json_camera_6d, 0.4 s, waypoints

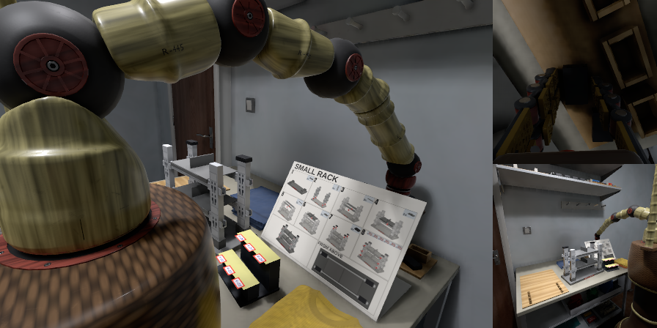R 452 264 798, -1 96 29, 98 -5 21, 39. Base. Camera 514, 1 -96 -29
{"arm": {"position": [0.452, 0.264, 0.798], "rotation": [-0.219, -0.286, 0.933, 0.976, -0.052, 0.213], "gripper": 0.039}, "base": [0.000, 0.000, 0.000]}

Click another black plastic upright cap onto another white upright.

{"arm": {"position": [0.452, 0.270, 0.799], "rotation": [-0.219, -0.287, 0.932, 0.976, -0.055, 0.212], "gripper": 0.039}, "base": [0.000, 0.000, 0.000]}
